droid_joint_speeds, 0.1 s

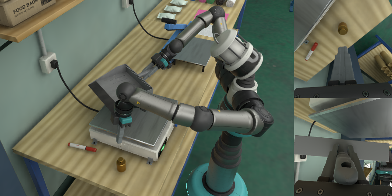R joints 4 129 -6 133 63 -5 58, 437 -204 202, 78 41 -48, -46 89 0, 22. L joints 113 19 -101 44 101 -96 44, 567 172 185, 16 6 -99, -34 94 0, 0. Torso joints 152. Camera 558 938 1042, -10 -76 -65, -99 12 1

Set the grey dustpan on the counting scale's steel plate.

[0.00, -0.05, 0.05, 0.03, -0.02, -0.08, 0.01, 1.00, -0.22, 0.30, 0.01, 0.61, -0.12, 0.28, 0.31, 0.50, 0.000]
